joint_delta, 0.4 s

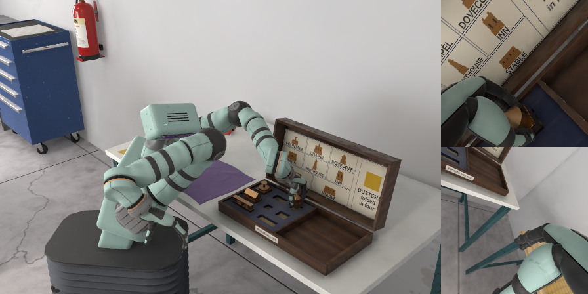R joints 152 21 64 139 6 140 -7, 258 -390 185, 0 0 -100, 100 0 0, 81, tips 13 -10 103, 18 89 104, 3 90 105. L joints 138 33 -103 82 127 -112 155, 615 33 62, 0 1 -100, -68 -73 0, 28, tips 13 -18 104, 18 -58 106, 3 -58 105. Torso joints 90. Base. Camera 520 -1407 953, -10 90 -43, 99 10 -3

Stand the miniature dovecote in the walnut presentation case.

L495499498500495505503485t502482496i500512497m500505498 B500500500
